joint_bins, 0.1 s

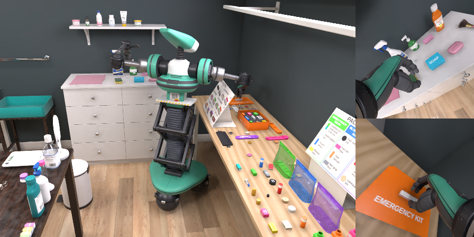R joints 64 69 -72 73 106 -44 -40, 553 -432 51, -1 0 -100, 86 50 -1, 29, tips 15 25 124, 23 69 126, 6 68 125, -10 40 66, -21 39 59. L joints 83 129 -61 117 97 -67 15, 299 563 335, 1 0 -100, -92 -39 -1, 22, tips 15 -29 125, 24 -65 126, 7 -66 125, -10 -40 66, -21 -39 59. Torso joints 258. Base. Camera -1996 -646 953, 87 28 -42, 31 -95 2

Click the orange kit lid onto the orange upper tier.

125 126 128 126 129 130 126 78 128 128 128 128 128 128 128 128 128 128 128 128 128 128 128 128 128 128 128 128 128 128 59 128 128 128 128 128 128 128 128 128 128 128 128 128 128 128 128 128 128 128
